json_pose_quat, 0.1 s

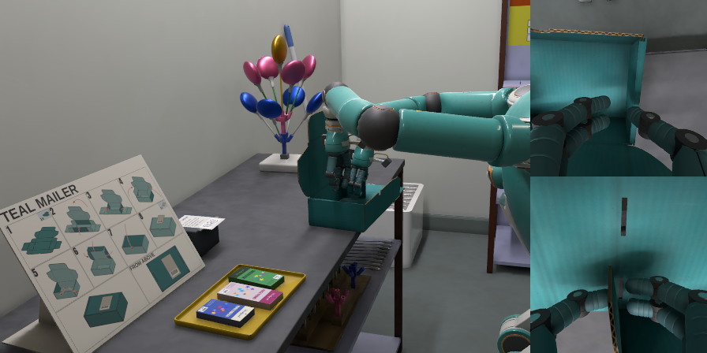R 554 -114 21, 18 4 -98, 4 100 5, 14, tips 0 -16 129, 12 15 130, -12 15 130. L 553 98 114, 1 2 -100, 12 99 2, 17, tips 0 18 144, 12 -17 145, -12 -17 145. Base. Camera 140 1588 593, 37 -89 -28, -93 -37 -6
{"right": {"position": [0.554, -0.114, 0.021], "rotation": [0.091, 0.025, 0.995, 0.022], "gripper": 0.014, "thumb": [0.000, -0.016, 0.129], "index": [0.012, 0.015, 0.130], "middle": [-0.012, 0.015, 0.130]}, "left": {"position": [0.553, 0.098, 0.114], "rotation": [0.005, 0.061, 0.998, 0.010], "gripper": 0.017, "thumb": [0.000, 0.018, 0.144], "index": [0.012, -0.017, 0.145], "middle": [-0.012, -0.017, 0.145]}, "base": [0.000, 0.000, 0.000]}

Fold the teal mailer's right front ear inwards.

{"right": {"position": [0.554, -0.115, 0.025], "rotation": [0.091, 0.027, 0.995, 0.025], "thumb": [0.000, -0.016, 0.130]}, "left": {"position": [0.560, 0.083, 0.118], "rotation": [0.000, 0.061, 0.998, 0.003], "gripper": 0.000, "thumb": [0.000, 0.005, 0.139], "index": [0.012, -0.006, 0.142], "middle": [-0.012, -0.006, 0.142]}}
